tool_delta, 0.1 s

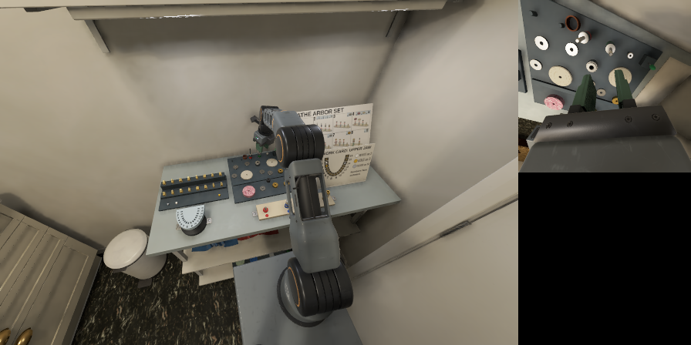R 16 551 663, -13 98 12, 71 0 70, 32. Base. Camera 664, 0 75 67, 100 0 0

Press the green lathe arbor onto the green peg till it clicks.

R526514515501503494500 B500500500
